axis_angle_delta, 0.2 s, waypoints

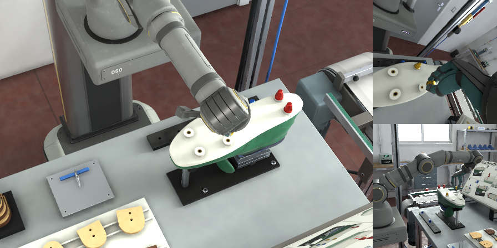R 528 61 230, 0 0 -100, -61 79 0, 8, tips 13 28 104, 20 46 105, 6 49 106. Base. Camera 1105 -370 1223, -51 29 -81, 44 90 5

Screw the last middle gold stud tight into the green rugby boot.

position: 0.1 0.0 -1.0; rotation: -0.03 -0.12 0.99 3.3; gripper: 0.0; thumb: 0.0 0.9 -0.2; index: -0.1 -0.3 -0.1; middle: -0.1 -0.7 -0.3
